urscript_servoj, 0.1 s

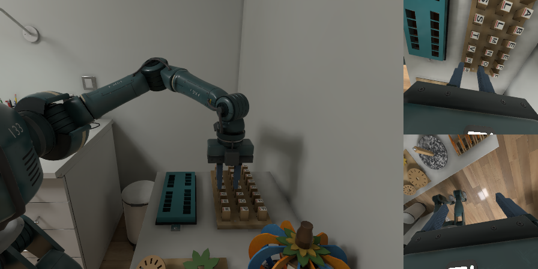R joints 163 57 -135 95 -55 108 -152, 373 -361 290, 0 0 -100, 0 -100 0, 110. L joints 121 41 -125 86 -65 79 -39, 518 261 88, 0 0 -100, 97 26 0, 32. Torso joints 265. Base. Camera 564 -266 432, -20 91 -36, 97 22 1
servoj([2.8422, 0.9900, -2.3610, 1.6518, -0.9527, 1.8846, -2.6459]) # right
rq_move(0) # right
servoj([2.1201, 0.7080, -2.1851, 1.4971, -1.1412, 1.3845, -0.6865]) # left
rq_move(181) # left
set_torso([0.265])
set_base([0.000, 0.000, 0.0000])

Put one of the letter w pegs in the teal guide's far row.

servoj([2.8425, 0.9890, -2.3606, 1.6495, -0.9520, 1.8860, -2.6469]) # right
servoj([2.0703, 0.7153, -2.1770, 1.5246, -1.1772, 1.3357, -0.6574]) # left
